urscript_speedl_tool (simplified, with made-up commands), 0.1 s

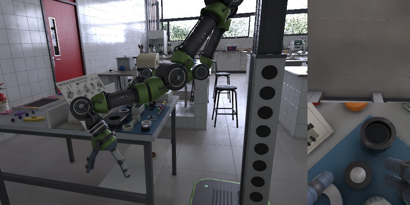R -181 369 1413, -31 84 45, 82 0 57, 64, tips 0 -41 145, 12 40 147, -12 40 147. L -181 423 644, 0 100 0, 95 0 -32, 126, tips 0 75 145, 12 -74 147, -12 -74 147. Base. Camera 438, -1 27 96, 100 4 0

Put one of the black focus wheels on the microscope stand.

right: speedl(in_tool([-0.041, -0.012, 0.088, 0.00, 0.00, 0.00]), a=5)
right: rq_move(137)
right: set_thumb([0.000, 0.052, 0.000])
right: set_index([0.000, -0.057, 0.000])
right: set_middle([0.000, -0.057, 0.000])
left: speedl(in_tool([0.000, 0.000, 0.000, 0.00, 0.00, 0.00]), a=5)
left: rq_move(0)
left: set_thumb([0.000, 0.000, 0.000])
left: set_index([0.000, 0.000, 0.000])
left: set_middle([0.000, 0.000, 0.000])
set_base([0.000, 0.000, 0.00])
